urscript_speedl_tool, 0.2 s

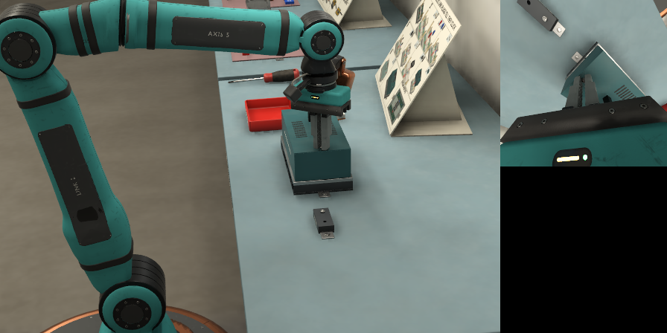R 109 674 1496, 1 100 0, -86 1 50, 7. Base. Camera 782, -2 43 90, 100 5 0

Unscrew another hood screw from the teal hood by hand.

speedl(in_tool([0.002, -0.001, -0.001, -0.01, 0.01, -2.05]), a=5)
rq_move(255)
set_base([0.000, 0.000, 0.00])
